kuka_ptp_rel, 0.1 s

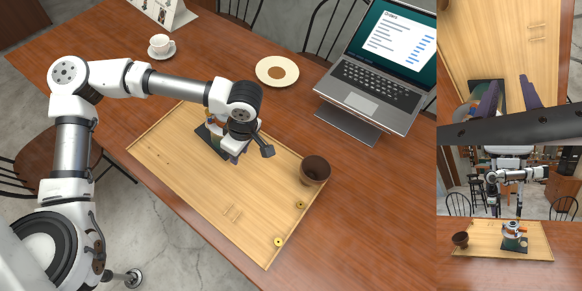R joints -50 107 83 115 72 89 22, 666 -75 925, 0 0 -100, -100 -5 0, 35. Torso joints 557. Base. Camera 385 -250 1537, 38 34 -86, 64 -77 -2

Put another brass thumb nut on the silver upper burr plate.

PTP_REL {A1 2.55, A2 0.57, A3 1.78, A4 0.89, A5 0.32, A6 -2.03, A7 -10.17}
GRIP(38.6)
